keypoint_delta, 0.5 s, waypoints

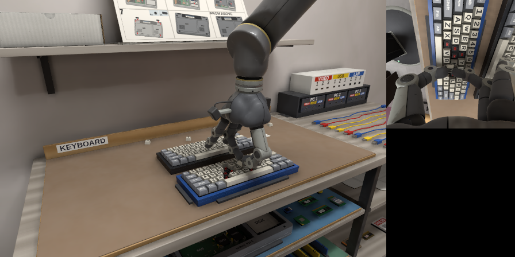R 117 286 545, -2 100 3, -46 -3 89, 7, tips 0 -17 158, 30 114 166, 0 13 160, -30 114 166. Base. Camera 352, -1 35 94, 100 2 0

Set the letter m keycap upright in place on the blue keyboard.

R524507502499500506505501493t500503499i500505496m500497498r500500500 B500500500
